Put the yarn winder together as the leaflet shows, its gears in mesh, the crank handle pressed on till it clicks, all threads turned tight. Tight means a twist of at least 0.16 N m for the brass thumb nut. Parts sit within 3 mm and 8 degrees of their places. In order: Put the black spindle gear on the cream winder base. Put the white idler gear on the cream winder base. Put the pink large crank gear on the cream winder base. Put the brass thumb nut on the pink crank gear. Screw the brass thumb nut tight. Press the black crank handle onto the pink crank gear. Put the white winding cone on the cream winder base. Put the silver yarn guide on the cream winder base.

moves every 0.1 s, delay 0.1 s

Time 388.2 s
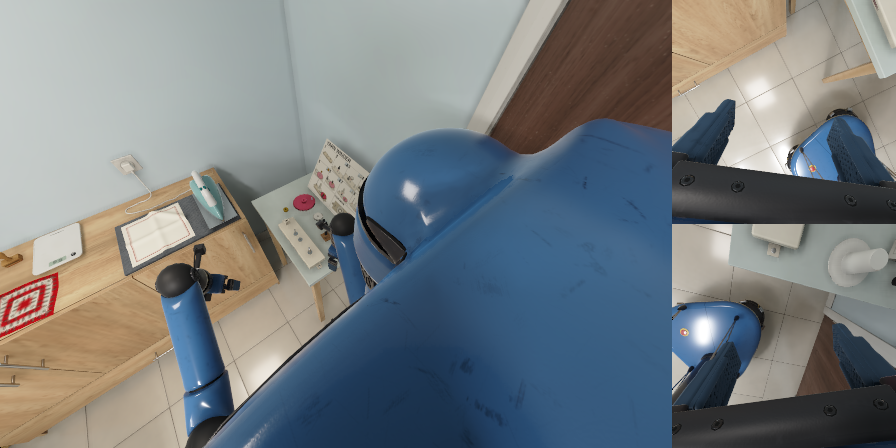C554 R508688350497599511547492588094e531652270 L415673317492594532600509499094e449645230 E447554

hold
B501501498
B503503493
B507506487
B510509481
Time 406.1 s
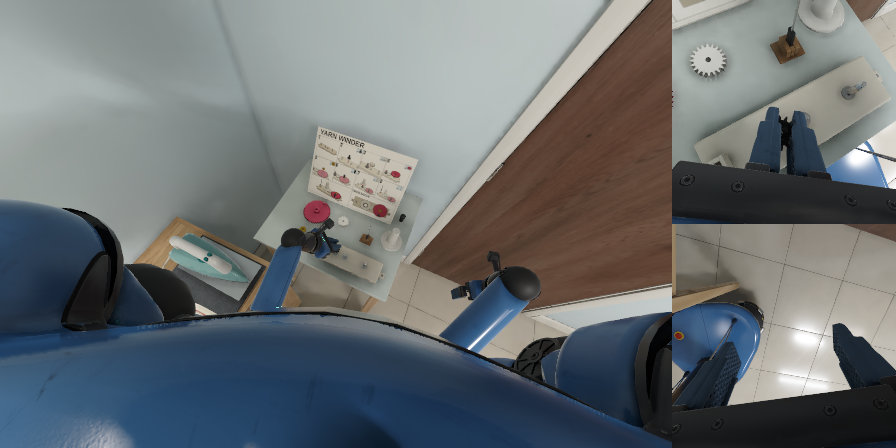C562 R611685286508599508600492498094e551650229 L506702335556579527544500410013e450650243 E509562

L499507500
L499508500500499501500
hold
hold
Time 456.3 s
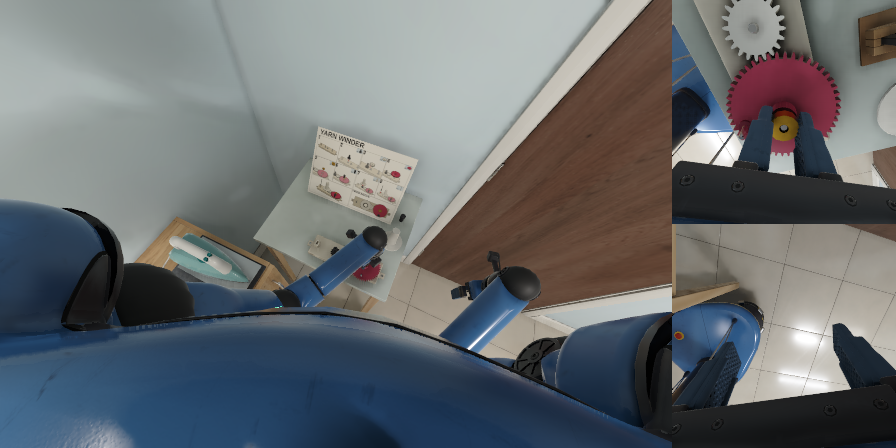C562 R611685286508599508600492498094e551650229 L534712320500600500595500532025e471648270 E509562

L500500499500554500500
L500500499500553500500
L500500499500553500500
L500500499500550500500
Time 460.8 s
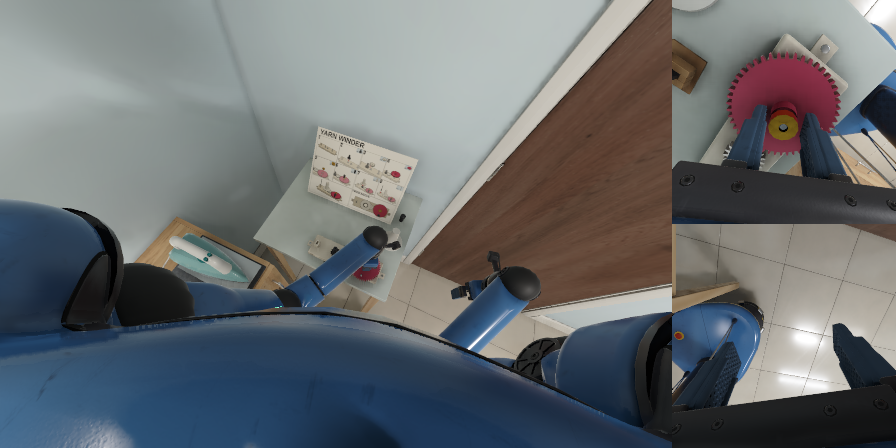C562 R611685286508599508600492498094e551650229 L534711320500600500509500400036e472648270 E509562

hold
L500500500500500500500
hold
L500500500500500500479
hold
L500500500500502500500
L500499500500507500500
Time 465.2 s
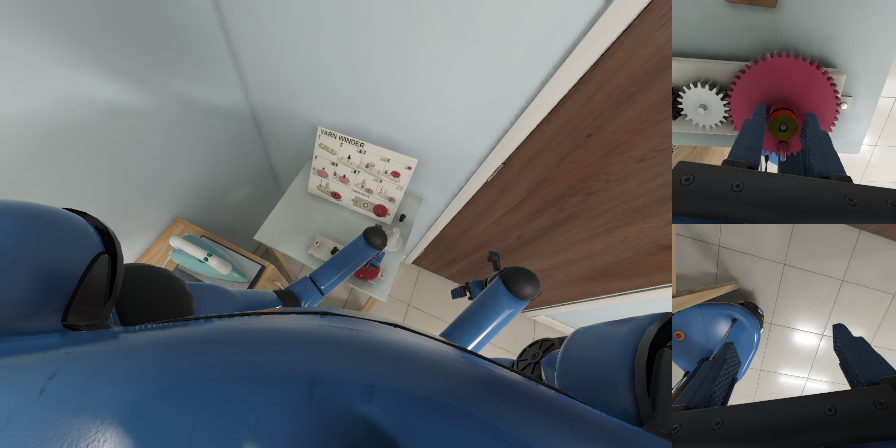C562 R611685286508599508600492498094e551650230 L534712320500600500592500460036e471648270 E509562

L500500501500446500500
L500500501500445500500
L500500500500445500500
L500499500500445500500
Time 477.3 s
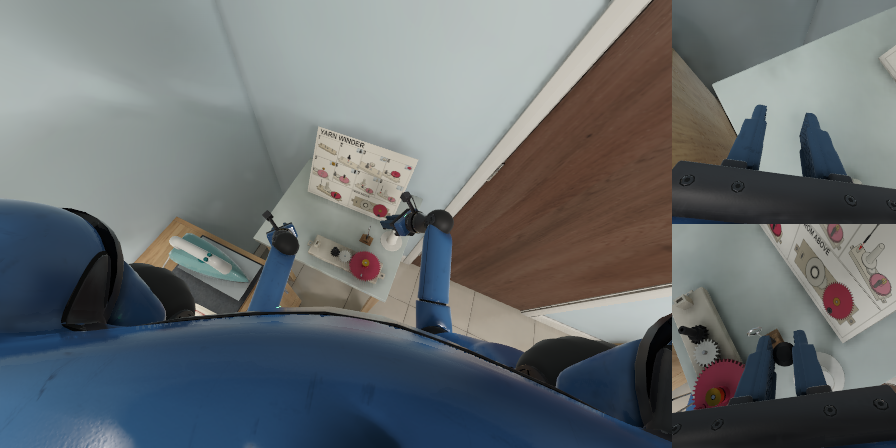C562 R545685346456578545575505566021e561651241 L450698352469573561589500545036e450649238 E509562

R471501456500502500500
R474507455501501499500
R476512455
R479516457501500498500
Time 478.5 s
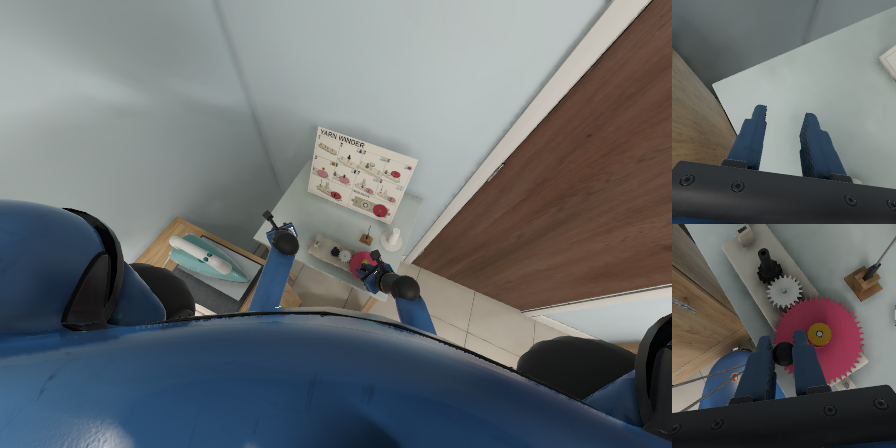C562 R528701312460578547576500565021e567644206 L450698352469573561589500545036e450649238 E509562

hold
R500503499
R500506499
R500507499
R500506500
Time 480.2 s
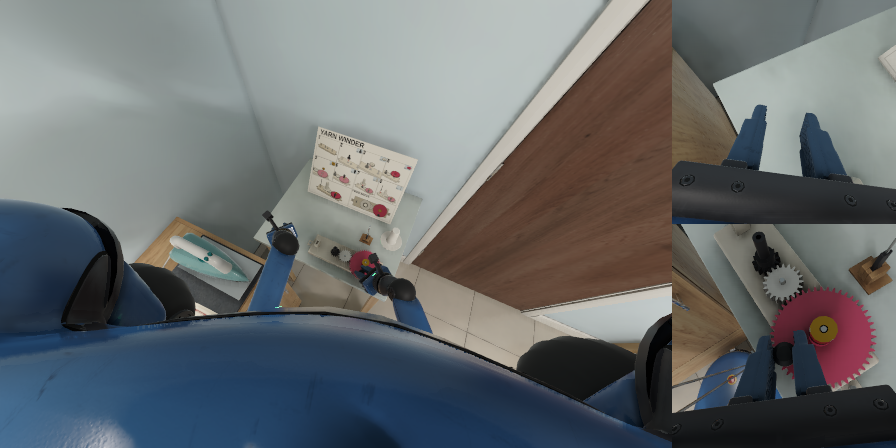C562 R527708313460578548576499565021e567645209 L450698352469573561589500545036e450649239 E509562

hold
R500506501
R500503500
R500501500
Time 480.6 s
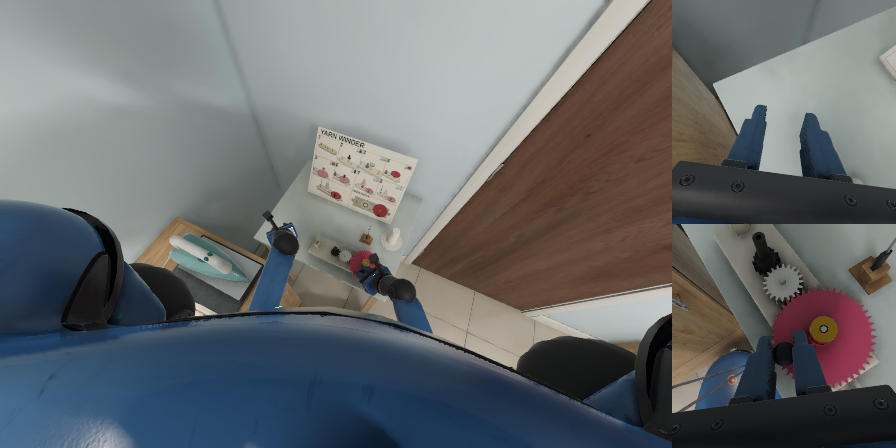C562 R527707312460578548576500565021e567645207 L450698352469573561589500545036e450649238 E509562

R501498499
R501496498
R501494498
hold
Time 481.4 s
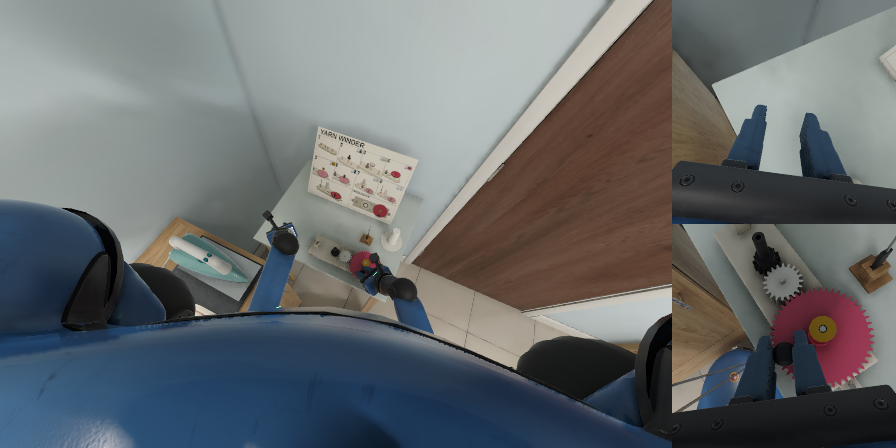C562 R528707311460579546576501565021e567645207 L450698351469573561589500545036e450649238 E509562

R500496498
hold
R501498498500500500500
hold
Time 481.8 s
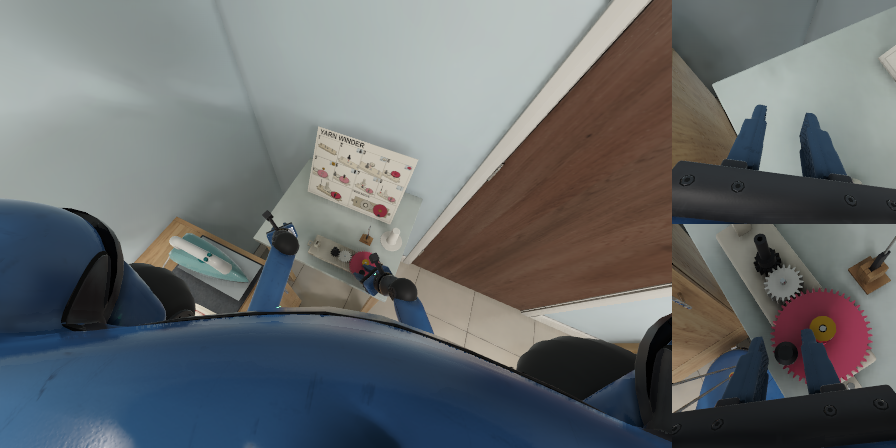C562 R528706311459579547576500565035e567645207 L450698352469573561589500545036e450649239 E509562

hold
hold
hold
R502493497500500500527
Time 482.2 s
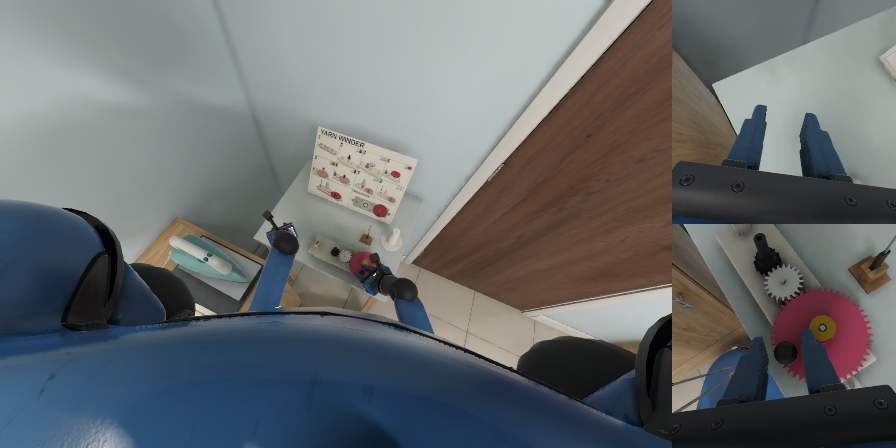C562 R528706311460579547576500565035e567645206 L450698352469573561589500545036e450649238 E509562

R506485495500501500500
R515480500500503500500
R524479508500505499500
R531486522499509499500
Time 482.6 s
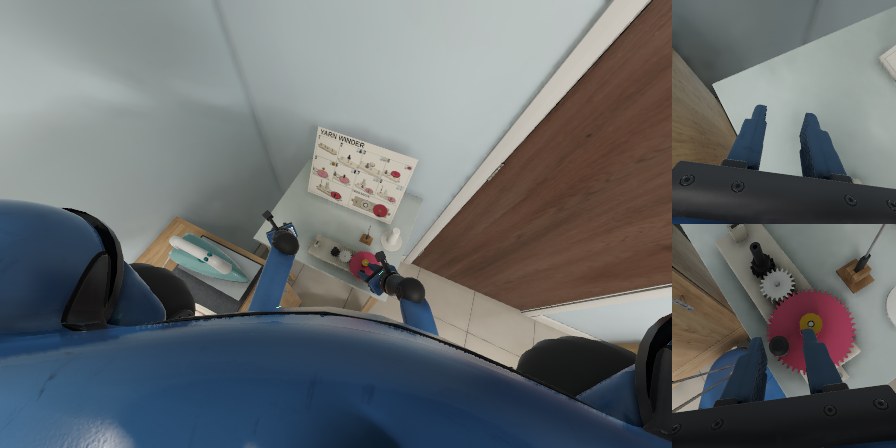C562 R534698312462579548579500562052e564644204 L450698352469573561589500545036e450649239 E509562

R535495534499512499500
R537500540500513499500
R538500540500513500500
R537500538500513500500
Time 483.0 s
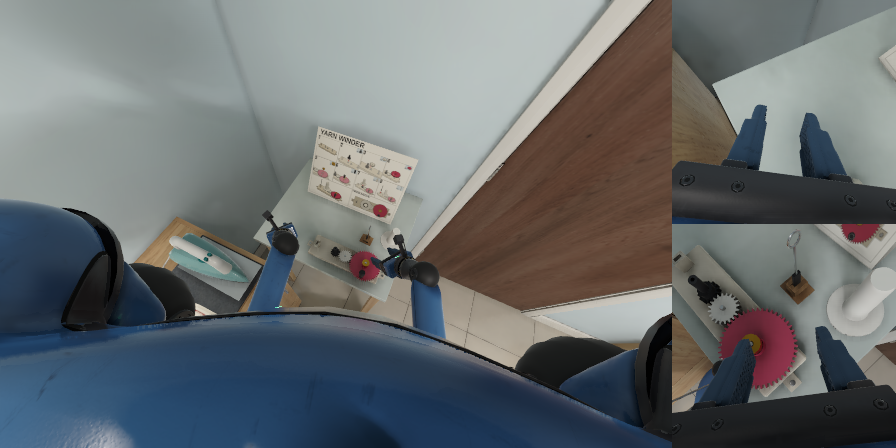C562 R550697327472579554589501546062e558648216 L450698352469573561589500545036e450649238 E509562

R534499535500512499500
R529499530501510499500
R523499524501508500500
R516500516501506500500
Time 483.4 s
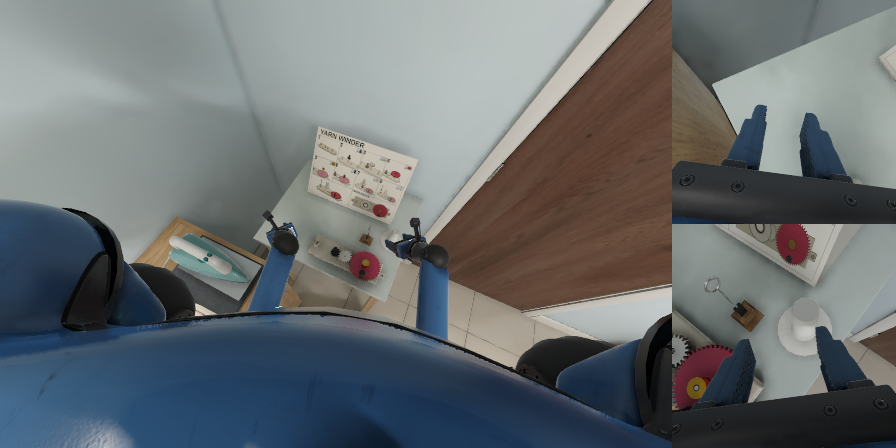C562 R563697341480579558595500532062e558650229 L450698352469573561589500545036e450649238 E509562

R511500510501504500500
R505499505
R501499501
hold
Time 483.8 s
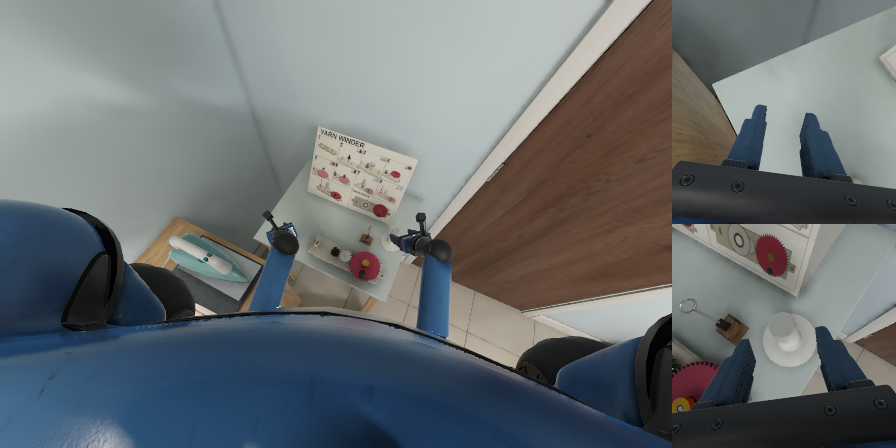C562 R566696344482578559596500529062e559650231 L450698352469573561589500545036e450649238 E509562

hold
R498506504
R497512508
R497517512
R496519514
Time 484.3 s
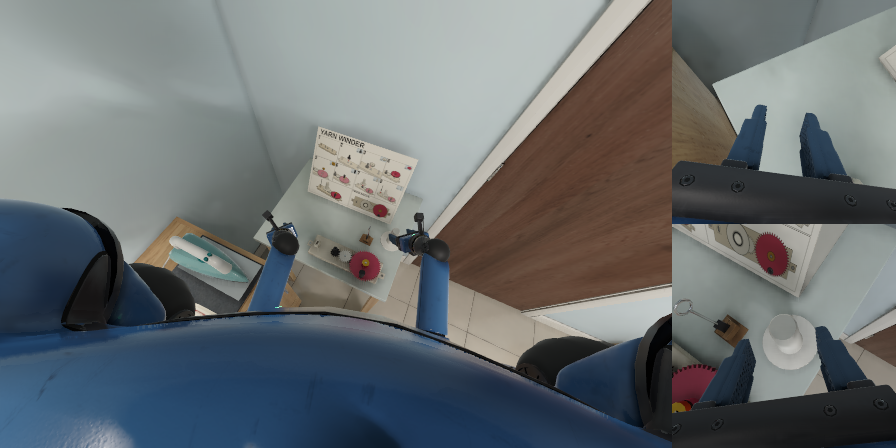C562 R565700346482578559596500529062e560651234 L450698352469573561589500545036e450649238 E509562

R496517512
R497513509
R498511506
R499508505
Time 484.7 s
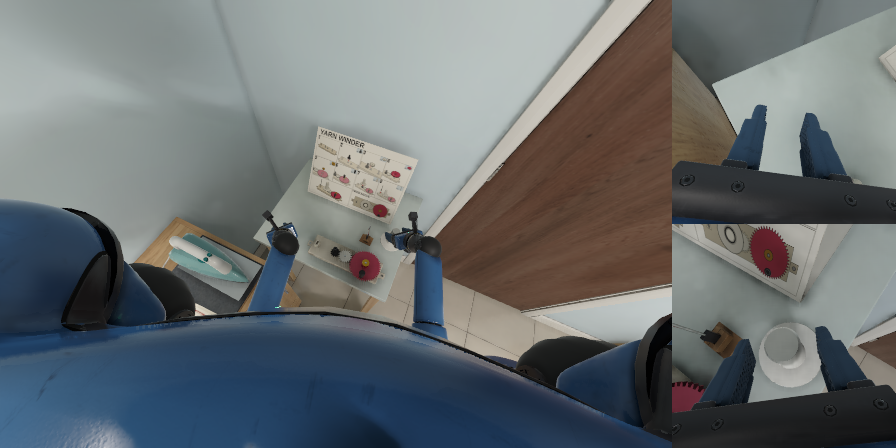C562 R564708351482579559596500529062e561651239 L450698352469573561589500545036e450649238 E509562

R499504503
hold
hold
R500500499500500500460
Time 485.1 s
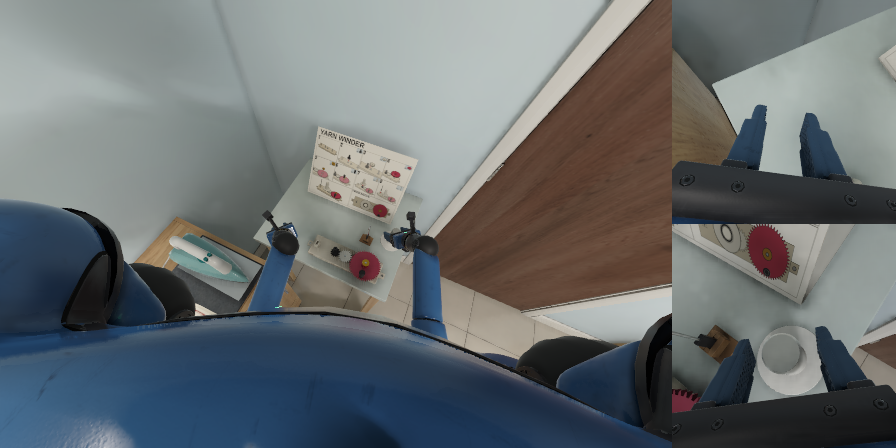C562 R563709352482578559596500529062e561651240 L450698352469573561589500545036e450649238 E509562

R500500499499500500460
R500499500500500500460
R500499500500500500460
R500500500500500500460
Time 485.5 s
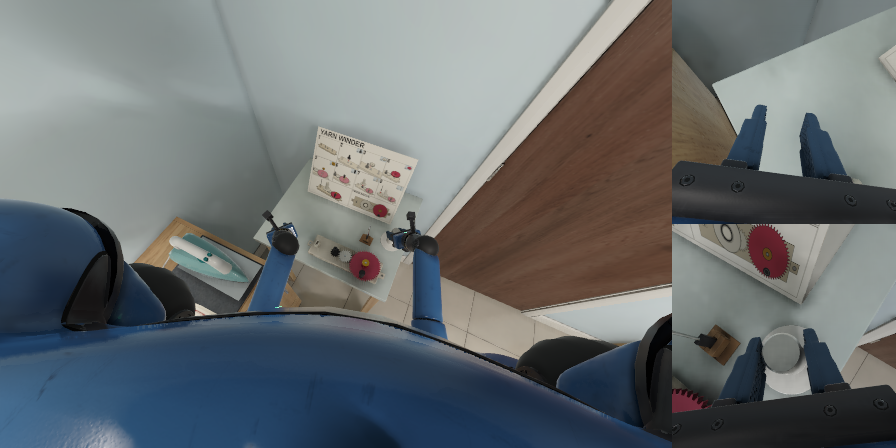C562 R563709352482579559596500529035e561651240 L450698352469573561589500545036e450649238 E509562

hold
hold
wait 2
R500492499
R498483498
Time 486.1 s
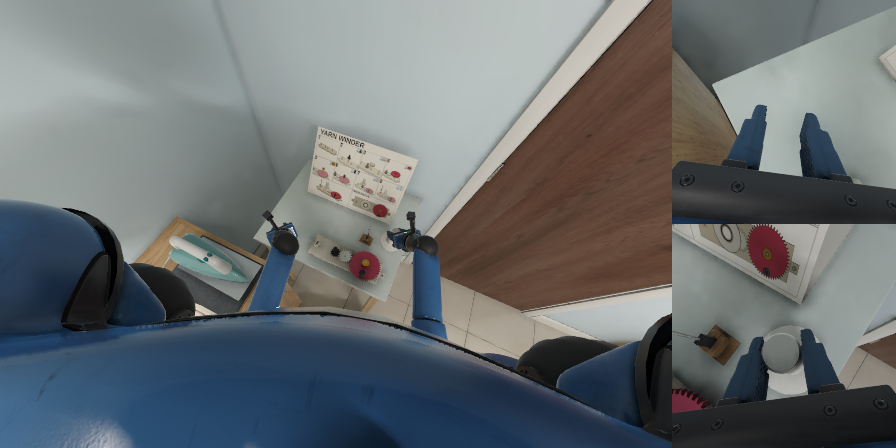C562 R563708352482579559596500529035e561651239 L450698352469573561589500545036e450649238 E509562

R491475493499498499500
R482470486498495498500
R471471479497492497500
R462476475496490496500
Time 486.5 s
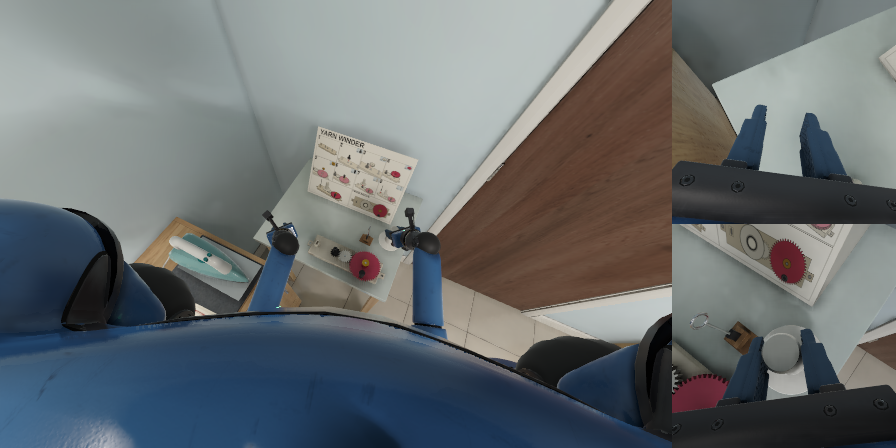C562 R556696346481581556594498535035e560651234 L450698352469573561589500545036e450649238 E509562

R457479476496488496500
R454481479495487497500
R450483484495486497500
R448486488495485498500
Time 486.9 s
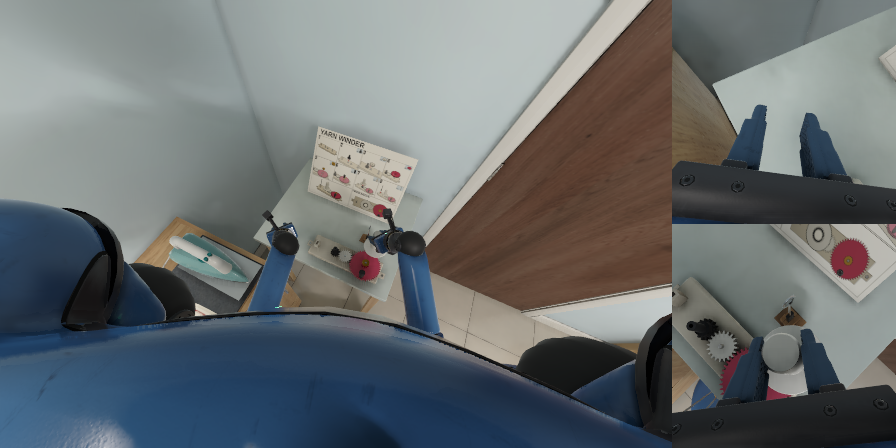C562 R533687336476586545584495555035e562650232 L450698352469573561589500545036e450649238 E509562

R447489494495484498500
R446492498496484499500
R446495503496485500500
R450499506496486500500
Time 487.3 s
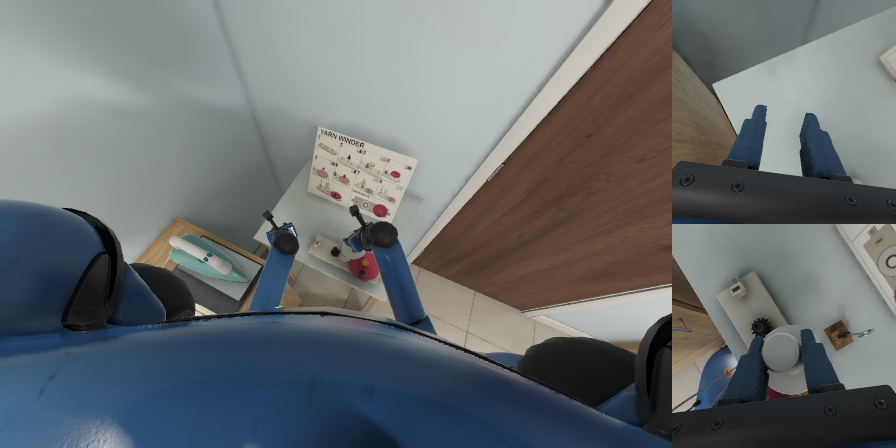C562 R509684336469589533569498572035e559651243 L450698352469573561589500545036e450649238 E509562

R461506507497488500500
R472511506498491501500
R485513503
R496511501
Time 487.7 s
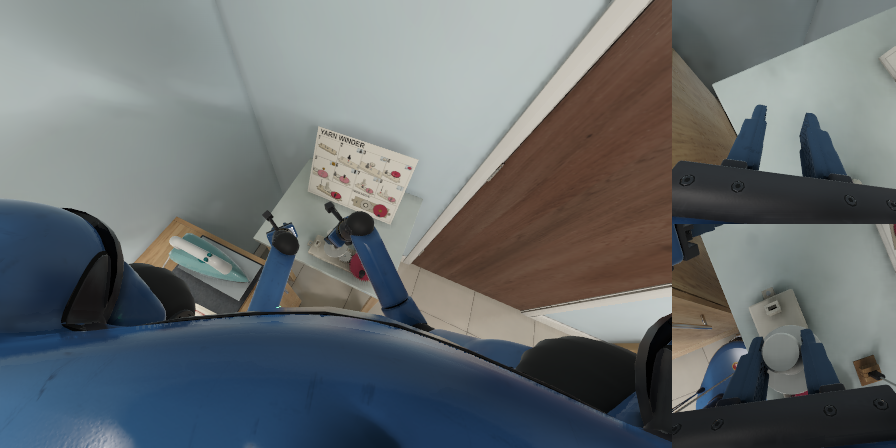C562 R499688338465590527561500579035e555650251 L450698352469573561589500545036e450649238 E509562

R500506500
hold
R500500500
hold
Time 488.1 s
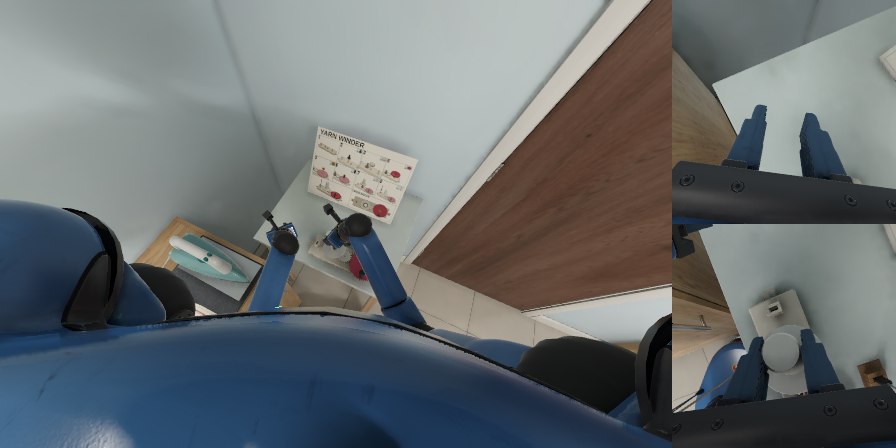C562 R499690338465590527561500579035e555650251 L450698352469573561589500545036e450649238 E509562

hold
R500502500500499500500
R500504500
R501504500500499500500
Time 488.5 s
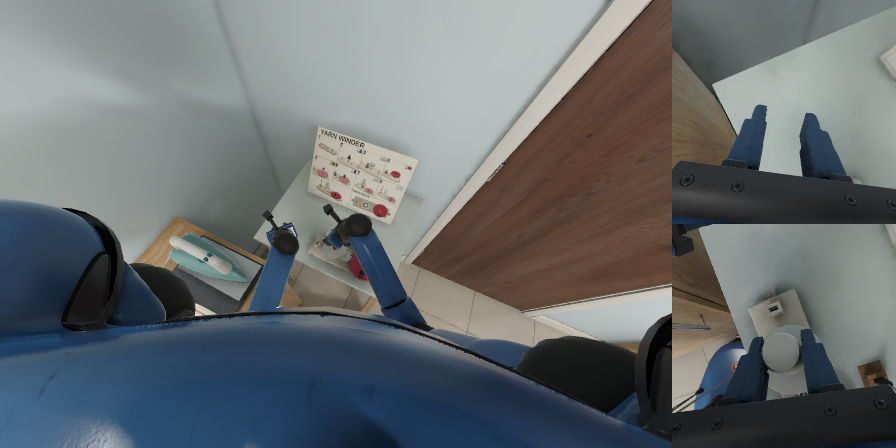C562 R499691338465590527560500580035e555650251 L450698352469573561589500545036e450649238 E509562

R502503499
R502502498
R502501498
R502501499
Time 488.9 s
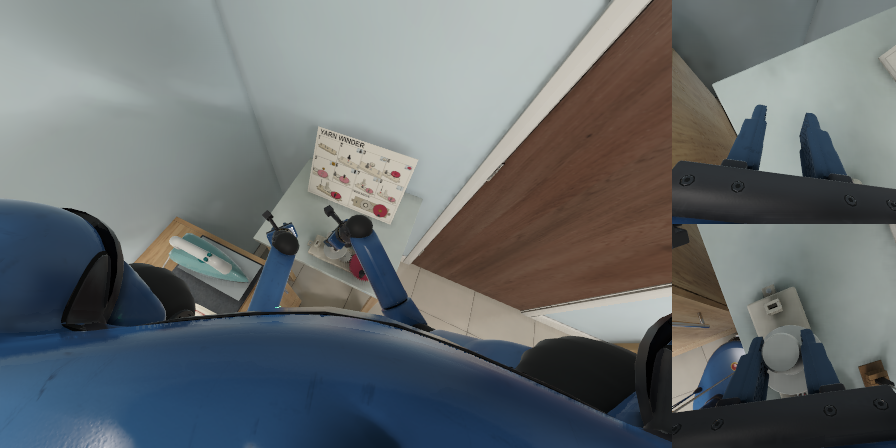C562 R500692337464590526560500580035e555650250 L450698352469573561589500545036e450649238 E509562

R503501499
R503501498501500502500
R503501497503500504500
R503500497504500505500
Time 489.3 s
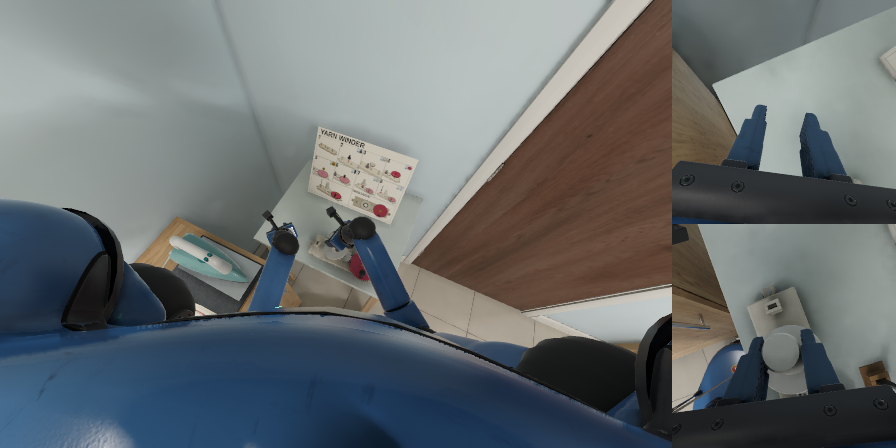C562 R501693337460587530560500580035e557650247 L450698352470573561589500545036e450649238 E509562

R504499497505500506500
R503500497505500507500
R503501497505500506500
R502500499503500503500
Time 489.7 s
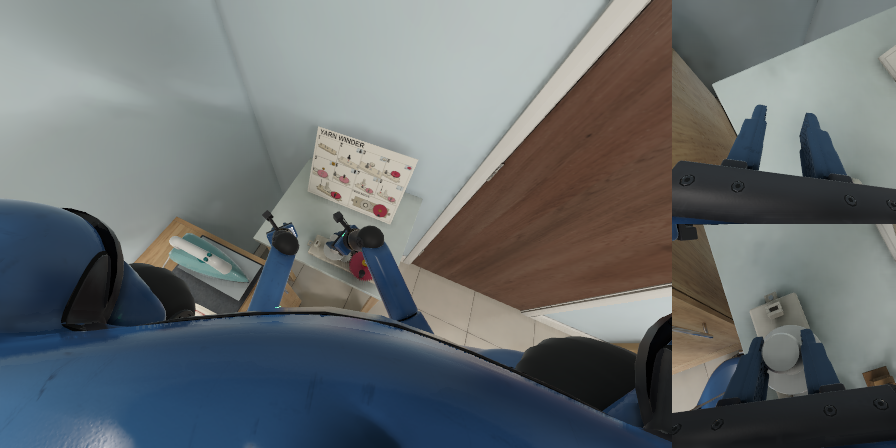C562 R502693336452580535560500580035e560651241 L450698352469573561589500545036e450649238 E509562

hold
hold
R500505500501500501500
R500511499501500502500
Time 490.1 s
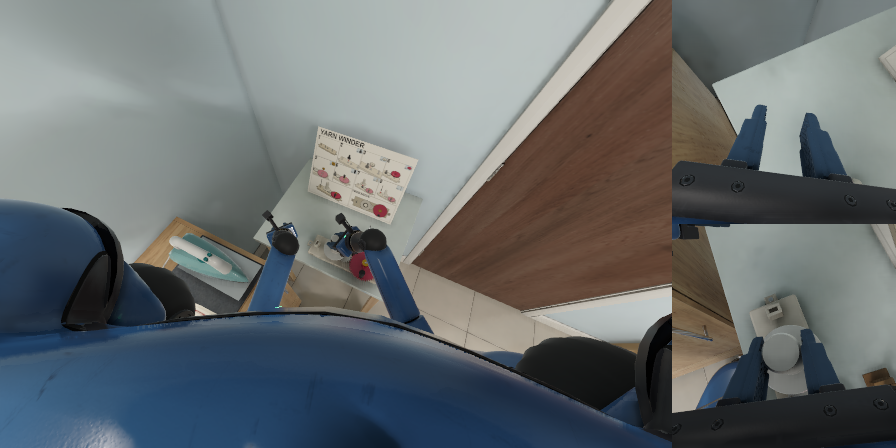C562 R502694336451579536560500580035e560651240 L450698352469573561589500545036e450649238 E509562

R500512499
R500509500
R500505500
hold
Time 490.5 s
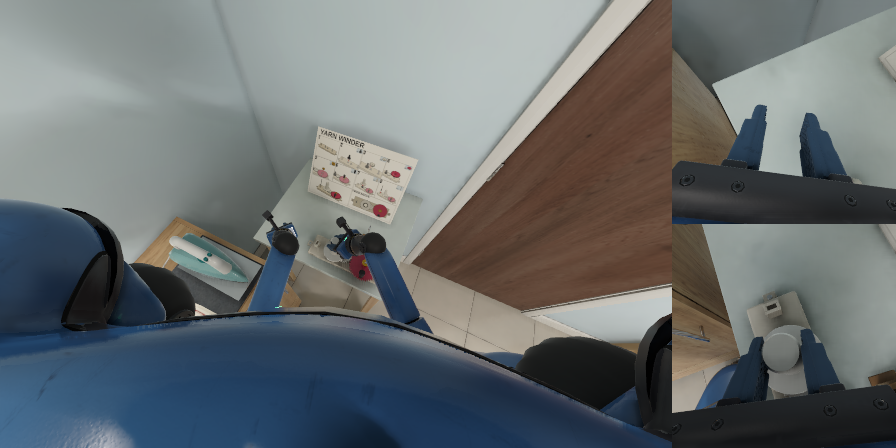C562 R502698336450579537560500580035e560651240 L450698352469573561589500545036e450649238 E509562

hold
R500501499500500500517
R500500500
hold
R500500500
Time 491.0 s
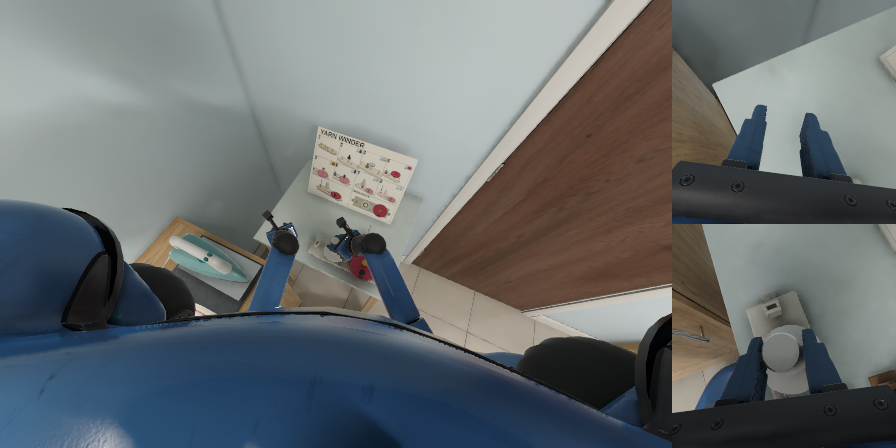C562 R502698336450579537560500580052e560651239 L450698352469573561589500545036e450649238 E509562

hold
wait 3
R504493497 L507496499501499497500
R508486494 L516491498501498493500
R513479491 L527485497500500491500
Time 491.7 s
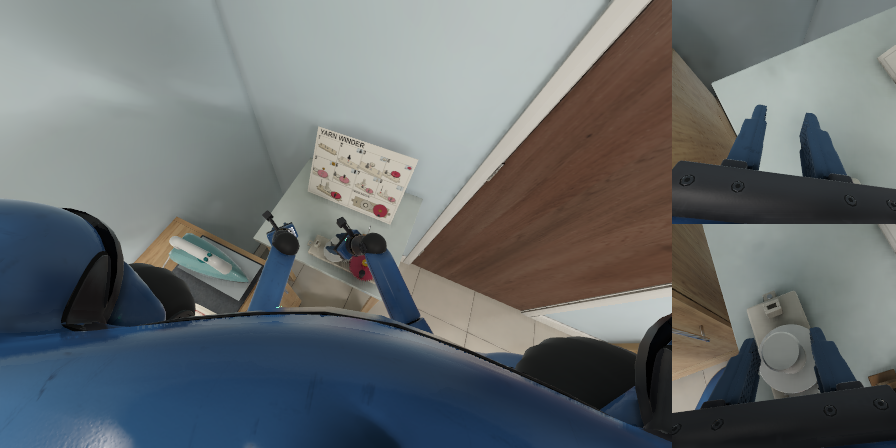C562 R504696335450579537560500580052e561651238 L452697351471574561589497546036e450649238 E509562

R518473491500501500500 L536482496499503491500
R525469496500504500500 L544482496498506493500
R532466504500507500500 L550482496498510497500
R538467511500509499500 L553484496498515501500
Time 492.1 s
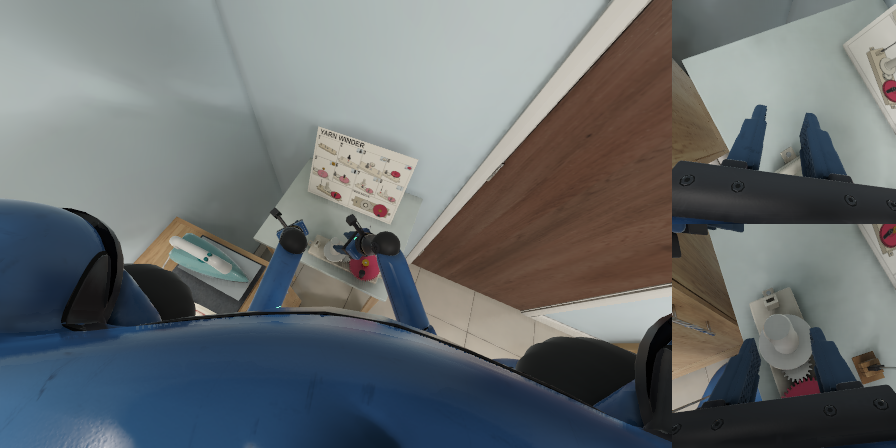C562 R515681333452578540564500577052e562651234 L472688350485578561592487538036e447649242 E509562

R540469515500511499500 L553487496497519504500
R540470517501512500500 L553489496498521507500
R540469517501512500500 L554492495498522508500
R540468517501511500500 L554499494499521508500
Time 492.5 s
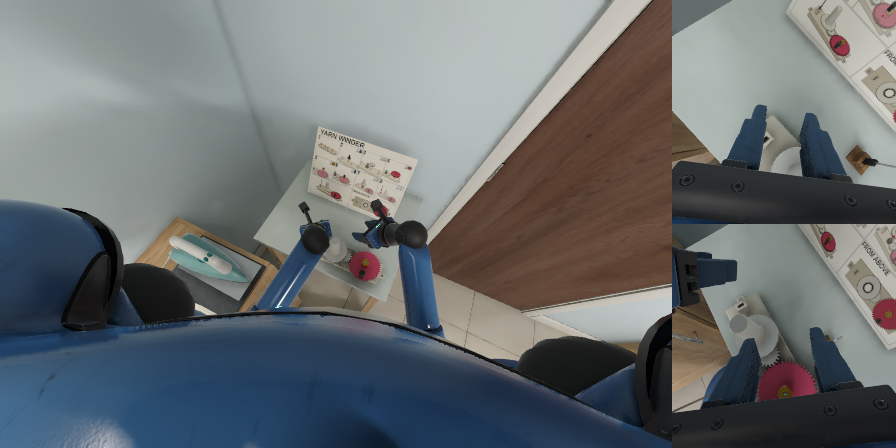C562 R531669339459578547575499566052e561651237 L493684348495578562599496513036e449650249 E509562

R540469517502511500500 L554506494500519506500
R540469517502511501500 L552514493500516504500
R540469516502511501500 L549520492500512502500
R539470515502511501500 L544526492500509500500
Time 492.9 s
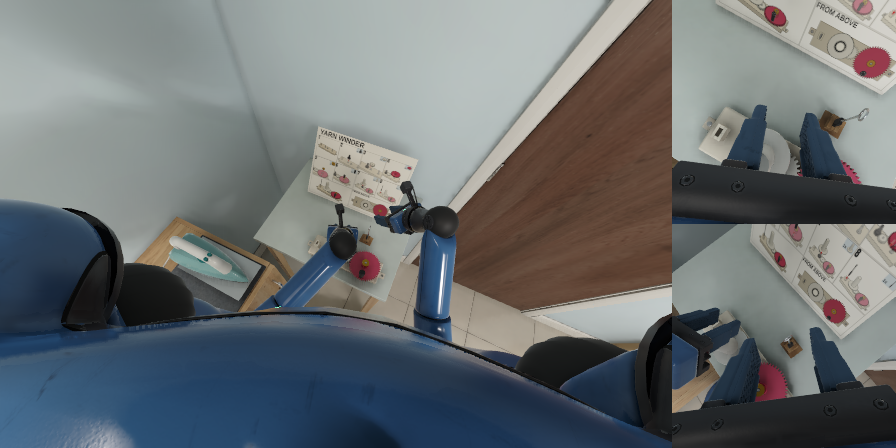C562 R548655346466576555585499553052e561650246 L516688345504579562599505487036e455651257 E509562

R536472514502511501500 L539529493499507498500
R530476512502509501500 L531528493499504497500
R524481510502506501500 L523524494500502497500
R517486507501504501500 L516517496500501497500
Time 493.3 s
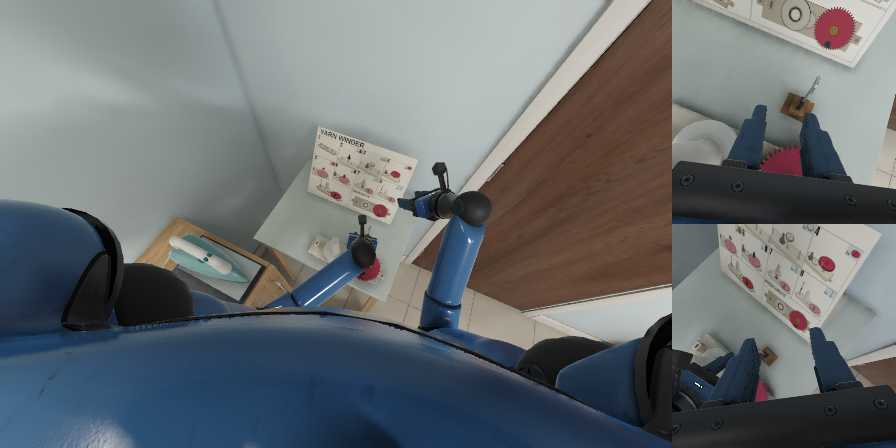C562 R564643352474574562592500539052e564649255 L533701341511579561598502479036e460650260 E509562

R511491504501503500500 L510511498
R505496502501502500500 L504506498
R501499501500501500500
hold
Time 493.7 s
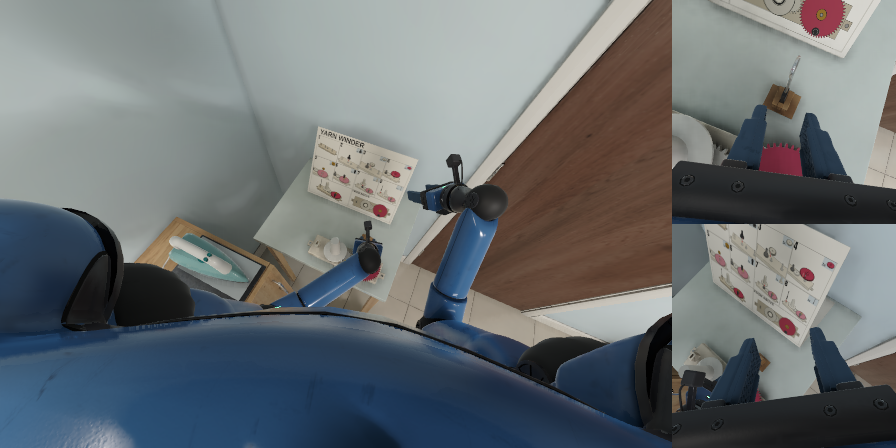C562 R567640353475573564593500536052e565649257 L536704341512579561598501479036e462650261 E509562

hold
L501503507
L503506514
L504507517
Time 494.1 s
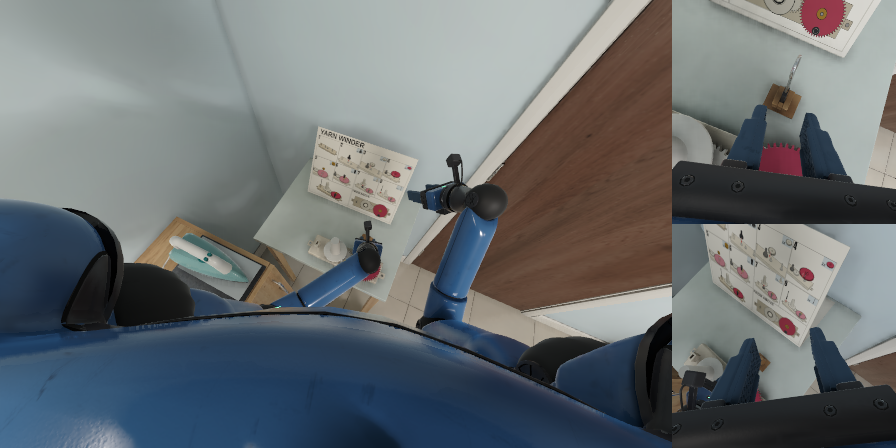C562 R567640353475573563593500536052e566649257 L536705344513579560598500479036e464650263 E509562

L504508517500501499500
L502507514
L501504510500500500500
L501502505
